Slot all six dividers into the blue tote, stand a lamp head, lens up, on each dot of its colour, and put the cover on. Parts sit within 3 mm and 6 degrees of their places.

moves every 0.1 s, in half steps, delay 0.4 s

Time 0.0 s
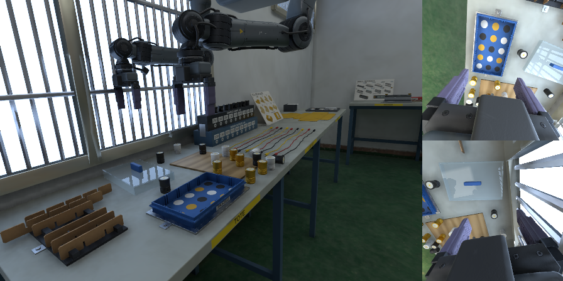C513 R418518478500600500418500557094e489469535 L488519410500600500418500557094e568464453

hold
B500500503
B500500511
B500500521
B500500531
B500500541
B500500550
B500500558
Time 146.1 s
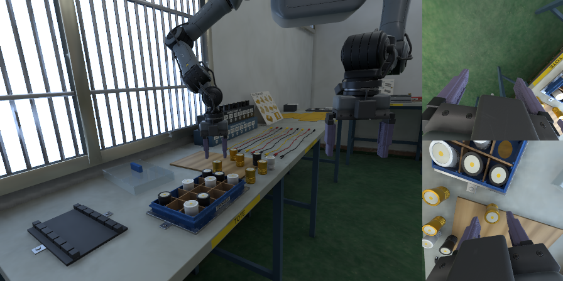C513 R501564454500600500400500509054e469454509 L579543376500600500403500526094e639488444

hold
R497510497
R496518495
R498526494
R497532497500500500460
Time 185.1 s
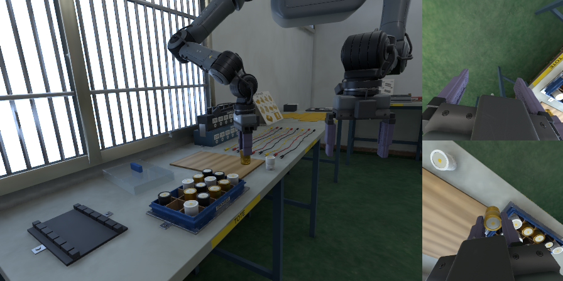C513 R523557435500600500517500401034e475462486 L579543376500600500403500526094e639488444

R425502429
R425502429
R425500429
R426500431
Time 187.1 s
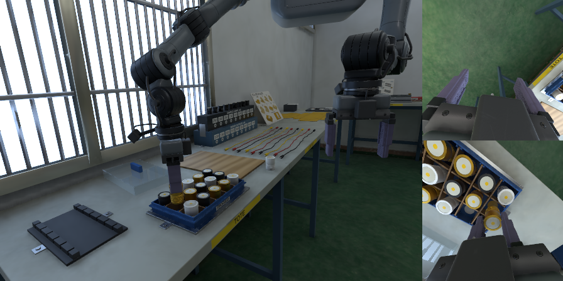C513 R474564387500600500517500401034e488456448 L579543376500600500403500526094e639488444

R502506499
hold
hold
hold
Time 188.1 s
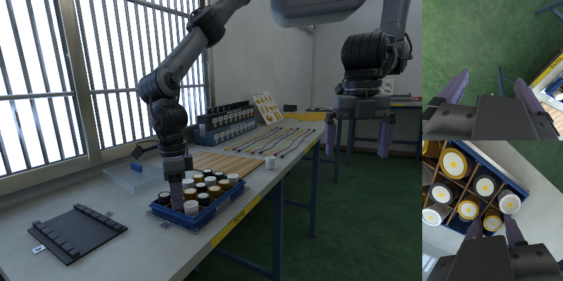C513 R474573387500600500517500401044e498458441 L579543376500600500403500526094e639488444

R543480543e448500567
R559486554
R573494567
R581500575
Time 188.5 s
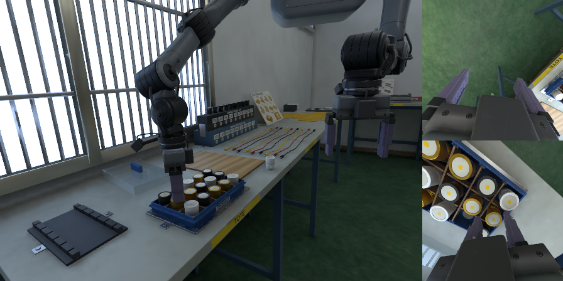C513 R476567388500600500517500401044e489458449 L579542376500600500403500526094e639488444

R581502575
R580500573
R581500575
R581500575
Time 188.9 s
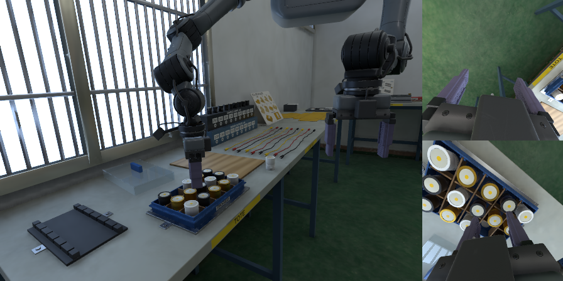C513 R488564401499600500517500401054e479459465 L579542376500600500403500526094e639488444

R579500576
R578500574
R579502576
R579502576
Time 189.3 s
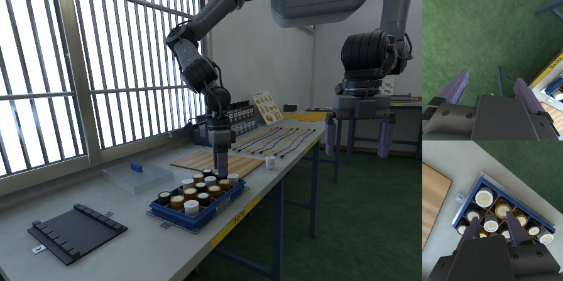C513 R506564418500600500517500401054e475461477 L579543376500600500403500526094e639488444

R579500576
R578500574
R578500574
R578500574
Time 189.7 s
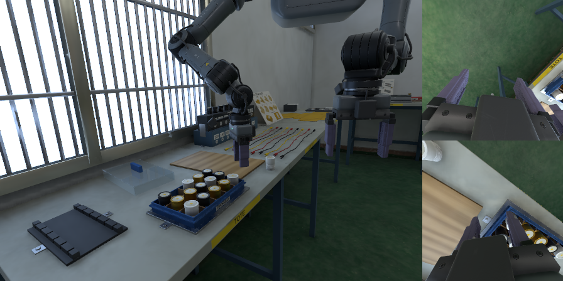C513 R523564435500600500517500401054e476464486 L579543376500600500403500526094e639488444

R575500571
R557500554
R536500535
R518500517
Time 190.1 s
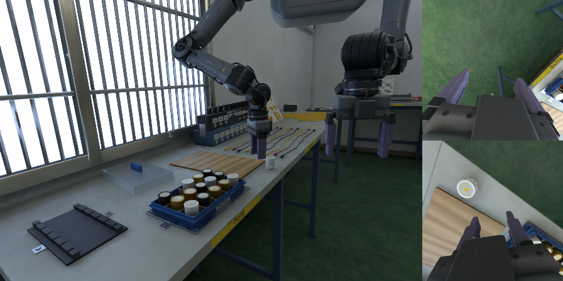C513 R540564452500600500517500401054e479468492 L579543376500600500403500526094e639488444

hold
hold
hold
R496510495
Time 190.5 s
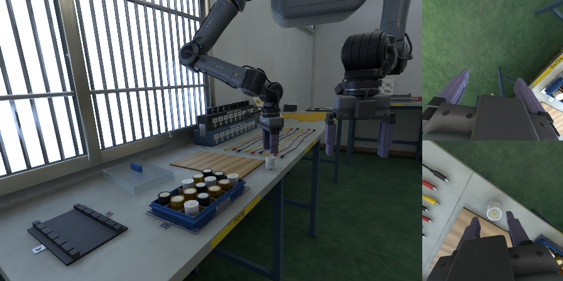C513 R553564465500600500517500401054e483472496 L579543376500600500403500526094e639488444

R492522490
R491534489
R494542490500500500460
R498532494500500500460
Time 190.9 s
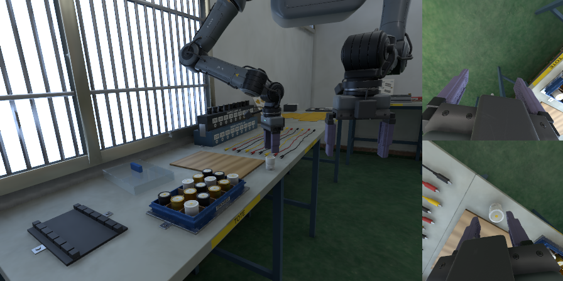C513 R554565466500600500517500402054e484472497 L579543376500600500403500526094e639488444

R499516498500500500460
R498506501500500500460
R500502500500500500465
hold
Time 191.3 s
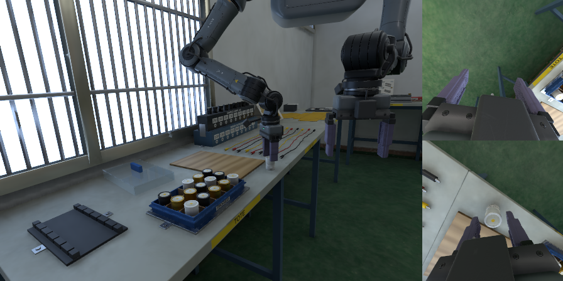C513 R552572463500600501517501402054e484473495 L579543376500600500403500526094e639488444

hold
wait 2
R498486501
R498464501
R495436498e486488503
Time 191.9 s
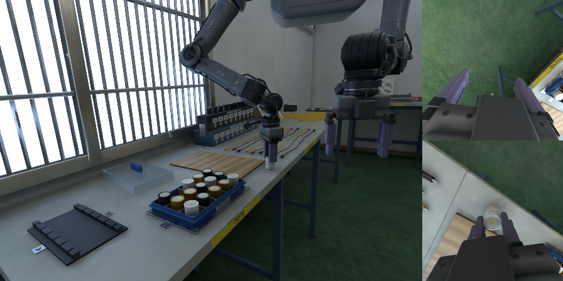C513 R552573463500600501517501402034e485473494 L579543376500600500403500526094e639488444

R487418490
R457438468
R427470450
R412488439
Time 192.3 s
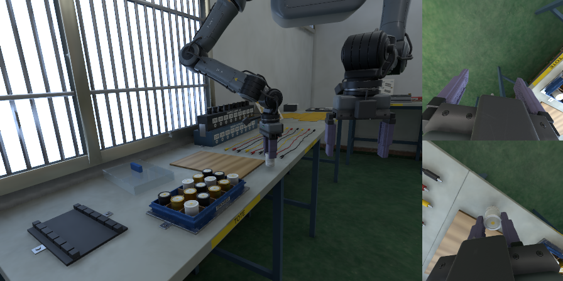C513 R552568463500600500517500402034e484472495 L579543376500600500403500526094e639488444

R411498437
R414502438
R414502438
R414502438
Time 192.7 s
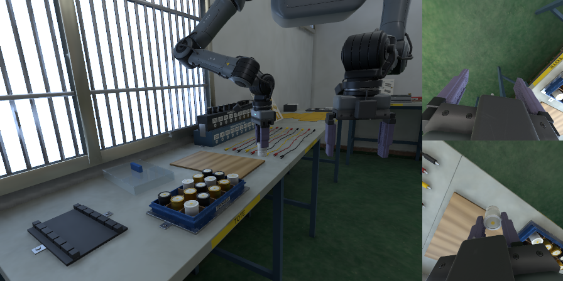C513 R540557455500600500517500402034e479468494 L579543376500600500403500526094e639488444

R412502439498500501500
R414502438
R412500439
R412500439
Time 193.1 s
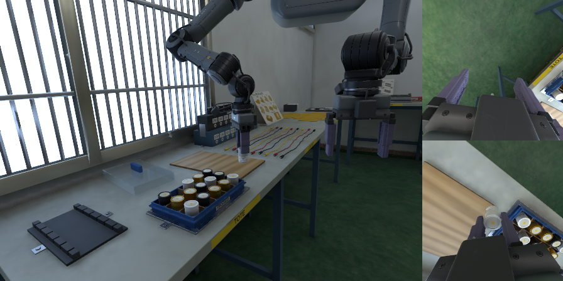C513 R521557441500600501517501401034e473461491 L579543376500600500403500526094e639488444

R414502438
R414502438
R414500438
R417500439
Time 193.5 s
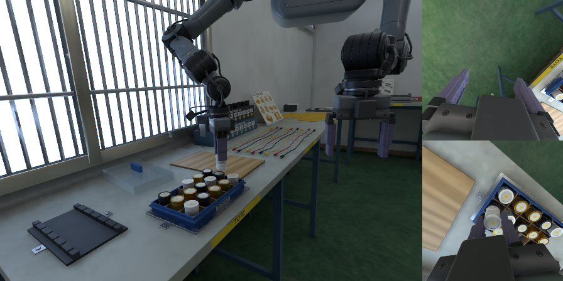C513 R502557427500600500517500401034e470457487 L579543376500600500403500526094e639488444

R423502443
R441502457
R462500475
R482500488
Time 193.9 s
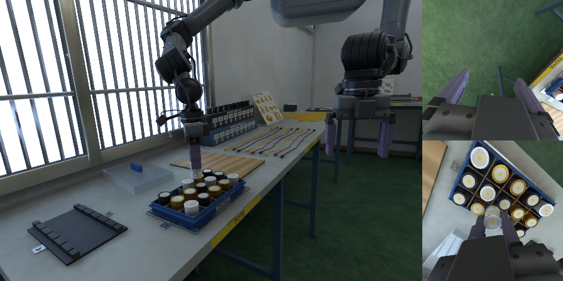C513 R483558413500600500517500401034e471455479 L579543376500600500403500526094e639488444

hold
R500500500
hold
hold
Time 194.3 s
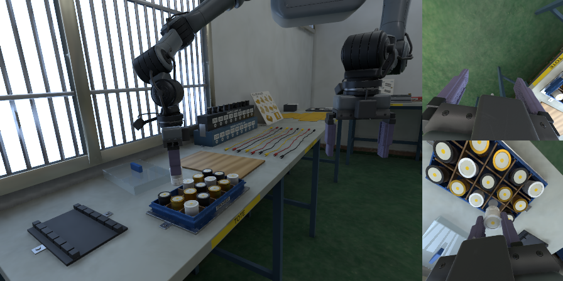C513 R471558404500600500517500401034e473454470 L579543376500600500403500526094e639488444

hold
R500512500
R500528500
R502546499
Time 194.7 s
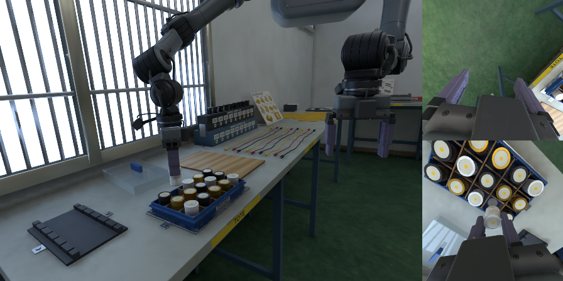C513 R471558404500600500517500401034e473454469 L579543376500600500403500526094e639488444

R502554499
R500546500
R500534500500500500510
R500520500
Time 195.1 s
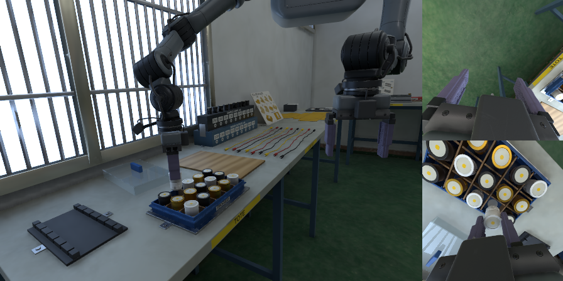C513 R471562404500600500517500401034e474456469 L579543376500600500403500526094e639488444

R500512500
hold
hold
hold
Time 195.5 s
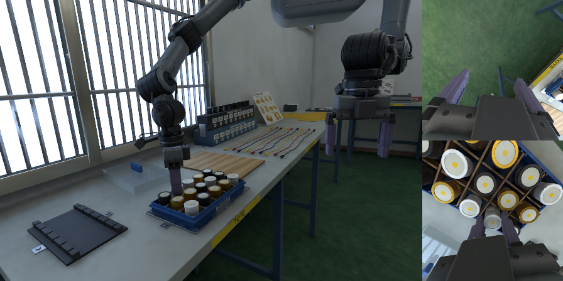C513 R471572404500600500517500401034e480460464 L579543376500600500403500526094e639488444

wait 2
R500486500
R497468503500502500496
R483452518500508500500
R471448534500516500500
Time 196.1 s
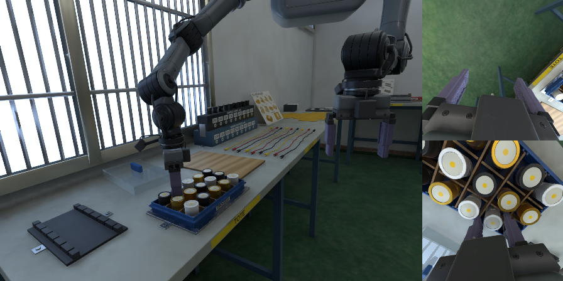C513 R471572404500600500517500401044e480460464 L579543376500600500403500526094e639488444

R456466551500526500500
R446490563500534500500
R442500569499536498500
R442500569499536498500
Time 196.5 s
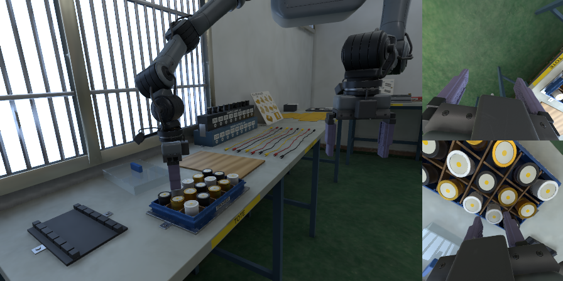C513 R470566406500600500515500401044e476458468 L579543376500600500403500526094e639488444

R442500569500534500500
R442502569500534500500
R440502570500536500500
R440500570500536500500
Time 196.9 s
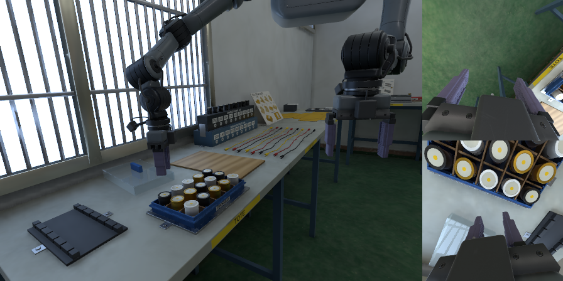C513 R458562419500600500491500400040e469453481 L579543376500600500403500526094e639488444

R441498567500534500500
R441500567502534499500
R443500567500534500500
R448500563500532500500
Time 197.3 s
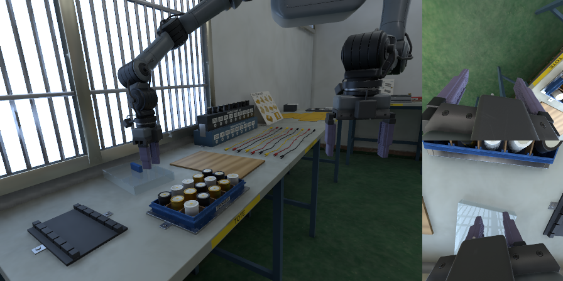C513 R445562434500600500464500407040e465450491 L579543376500600500403500526094e639488444

R461500548500524500500
R475500530500514500500
R487500512500506500500
hold
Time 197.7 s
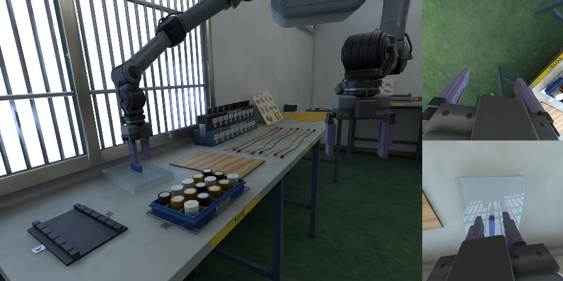C513 R432562449500600500441500420040e463446498 L579543376500600500403500526094e639488444

hold
hold
R499514503500502500500
R497530503
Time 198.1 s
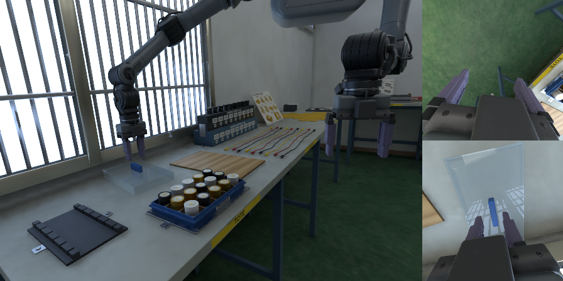C513 R425562456500600500431500428040e463445500 L579543376500600500403500526094e639488444

R498544501
R497548499501500502460
R500536500
R498520501
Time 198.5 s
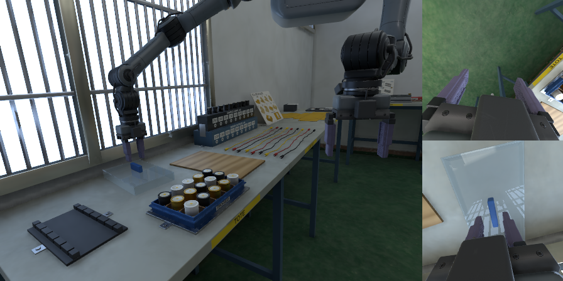C513 R425564457500600500430500428040e463446499 L579543376500600500403500526094e639488444

R498508501500500500500
hold
R500500500
hold
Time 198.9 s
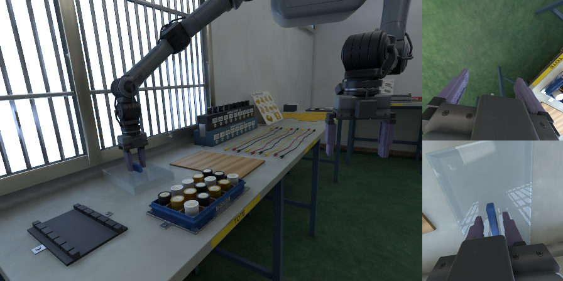C513 R425572457500600500430500428036e467453493 L579543376500600500403500526094e639488444

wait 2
R505486496
R510468494
R507434495
R505408496500498500500
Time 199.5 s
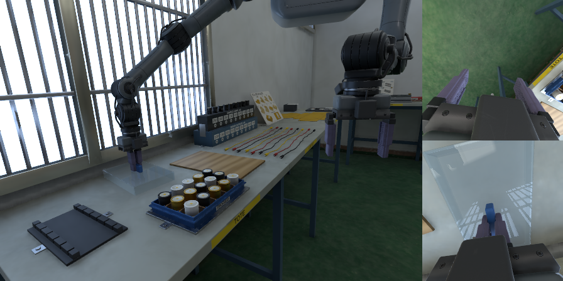C513 R425573457500600500430500429014e468454491 L579543376500600500403500526094e639488444

R515404485500486500500
R534420471499472498500
R555452456499456498500
R569484446500444500500
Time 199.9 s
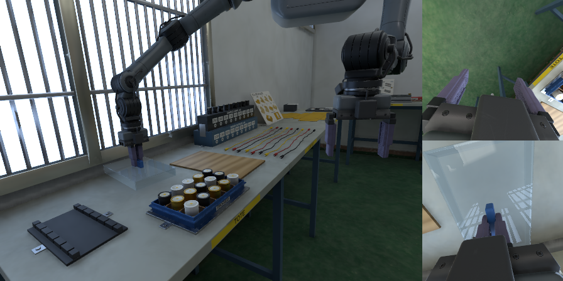C513 R426566456500600500430500429013e464448498 L579543376500600500403500526094e639488444

R574498439500442500500
R574500439499442498500
R573498440499440498500
R573498440500440500500
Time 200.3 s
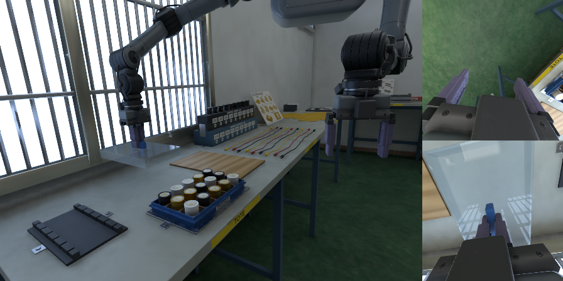C513 R433549450500600500447500415013e459437504 L579543376500600500403500526094e639488444

R574500439500442500500
R574500439500442500500
R573498440500442500500
R573498440500442500500
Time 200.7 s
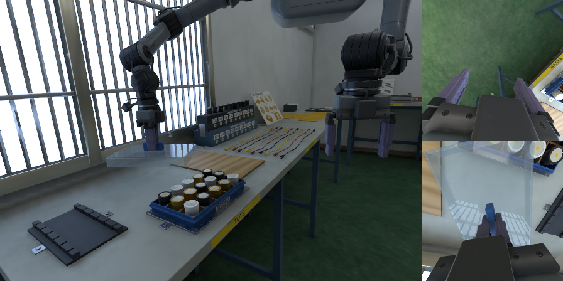C513 R450549437500600500490500400013e461441499 L579543376500600500403500526094e639488444

R573498440499440498500
R572500443499442498500
R567510447498448501500
R557522455498454501500
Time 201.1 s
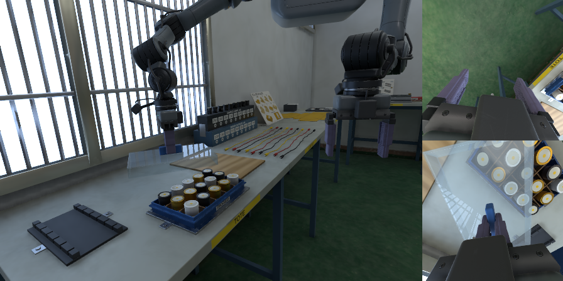C513 R467549424500600500536500407013e464447489 L579543376500600500403500526094e639488444

R535534470500470500500
R516542487500488500500
R505544496
R501542502
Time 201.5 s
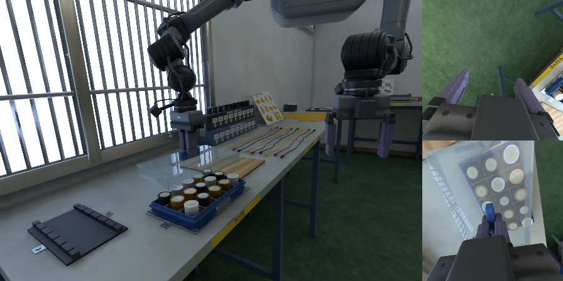C513 R483550411500600500573500431013e469453478 L579543376500600500403500526094e639488444

R498530501
R497518499
R500508500
hold
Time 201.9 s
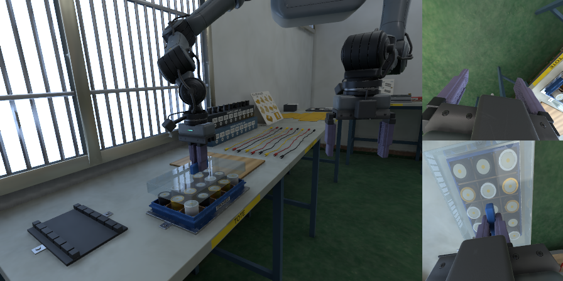C513 R488559407500600500582500442013e474457472 L579543376500600500403500526094e639488444

hold
hold
R499502498500498500500
R498506496
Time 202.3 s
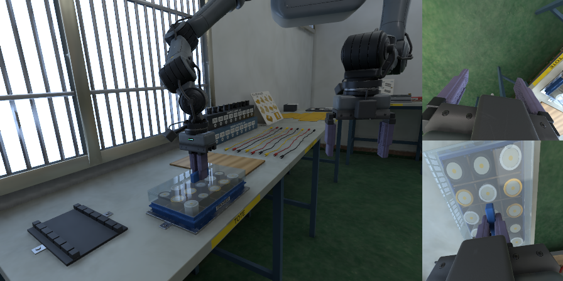C513 R488564407500600500581500442013e476459471 L579543376500600500403500526094e639488444

R499508498
R499508498
hold
hold
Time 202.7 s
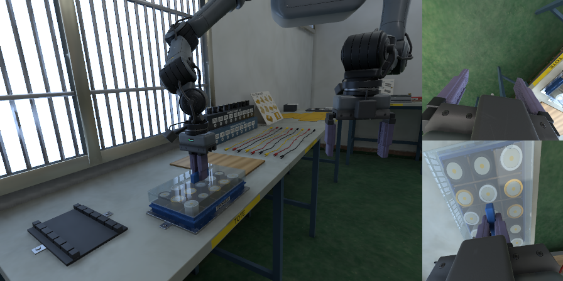C513 R488565407500600500582500443013e476459471 L579543376500600500403500526094e639488444

hold
hold
R500500500
R500504500500500500527
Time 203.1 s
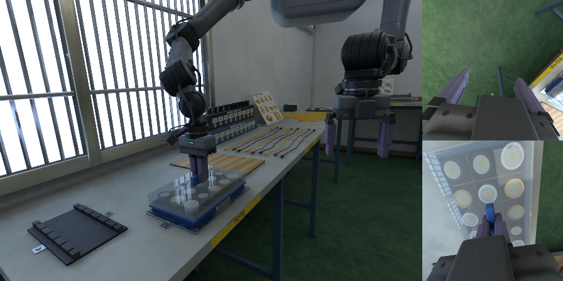C513 R488566407500600500582500443013e477460470 L579543376500600500403500526094e639488444

R500506500
hold
R500504500500500500500
hold
R500500500
hold
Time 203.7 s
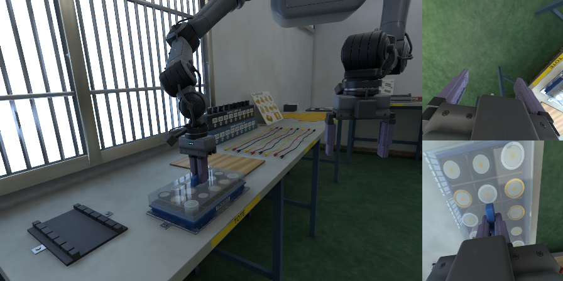C513 R488567407500600500582500443014e477460470 L579543376500600500403500526094e639488444

hold
hold
R500488500500500500520
R500474500
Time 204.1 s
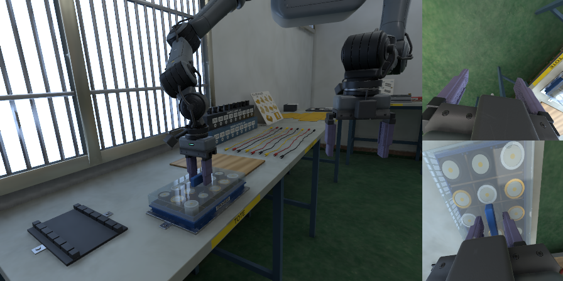C513 R488567407500600500582500443040e478460470 L579543376500600500403500526094e639488444

R498452501
R500434500
R499426498
R500430500
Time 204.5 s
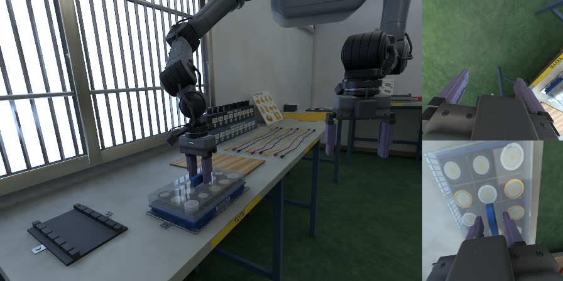C513 R488565407500600500582500443040e477460470 L579543376500600500403500526094e639488444

R501448502
R500468500
R500486500
hold
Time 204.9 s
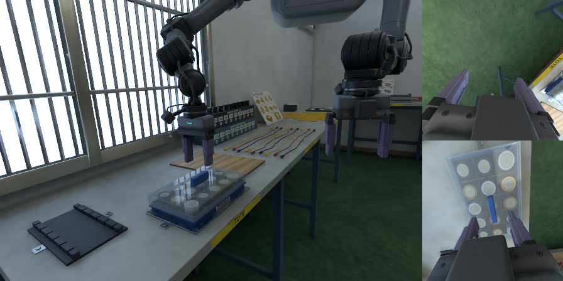C513 R488551407500600500582500443060e472455473 L579543376500600500403500526094e639488444

hold
hold
R500500500
hold
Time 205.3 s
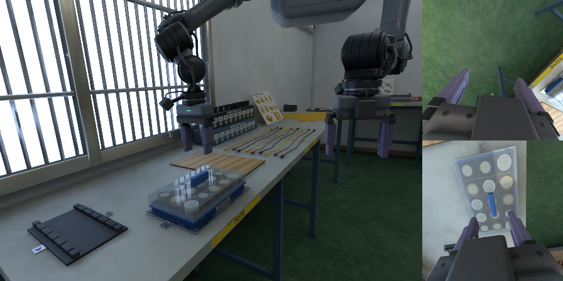C513 R488545407500600500582500443060e470452473 L579543376500600500403500526094e639488444

hold
hold
hold
hold
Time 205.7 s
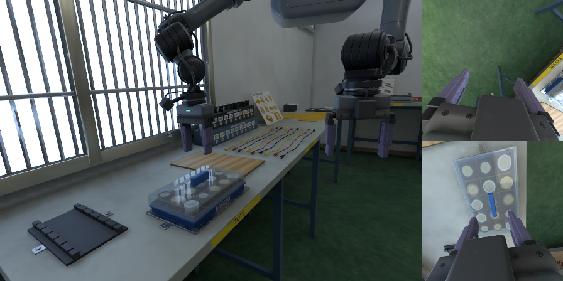C513 R488545407500600500582500443060e470452473 L579543376500600500403500526094e639488444

hold
hold
hold
hold
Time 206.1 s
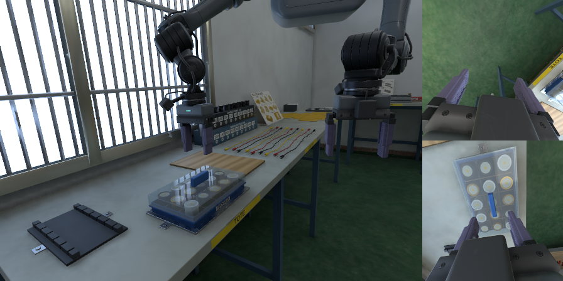C513 R488545407500600500582500443060e470452473 L579543376500600500403500526094e639488444

done
